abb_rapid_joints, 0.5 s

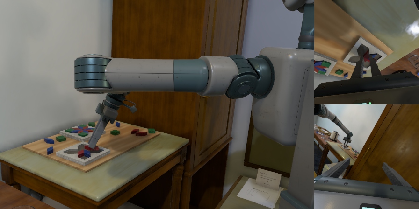R joints 10 36 29 128 -65 80 -53, 457 -269 304, 35 93 -7, 88 -30 37, 128. L joints 30 91 -46 121 61 -89 121, 401 637 60, 2 42 -91, -100 5 0, 22. Torso joints 752. Base. Camera -722 767 509, 92 -32 -24, -31 -95 6
T_ROB_R: MoveAbsJ [10.0,35.7,29.1,127.6,-64.9,79.8,-52.6], vmax, fine, tool0;
T_ROB_R: g_MoveTo 128.0;
T_ROB_L: MoveAbsJ [30.4,90.8,-46.2,120.8,60.5,-88.7,121.2], vmax, fine, tool0;
T_ROB_L: g_MoveTo 21.6;
Set_torso [751.7];
Set_base [0.0,0.0,0.0];

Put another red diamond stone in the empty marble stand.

T_ROB_L: MoveAbsJ [29.1,90.1,-47.3,120.0,58.9,-87.1,121.9], vmax, fine, tool0;
T_ROB_L: g_MoveTo 36.6;
Set_base [-0.1,0.1,0.0];
